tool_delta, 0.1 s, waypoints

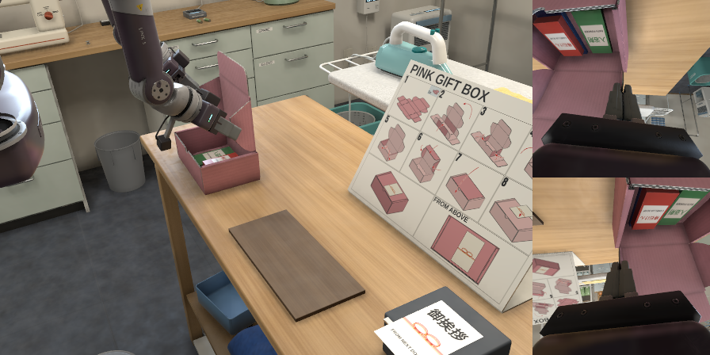R -106 457 1002, 56 67 48, -64 -1 77, 4. L -197 447 1208, 61 79 10, -15 0 99, 6. Base. Camera 596, -4 50 87, 100 7 0

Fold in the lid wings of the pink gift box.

R505514502519493516502 L505486501485492481498 B500500500
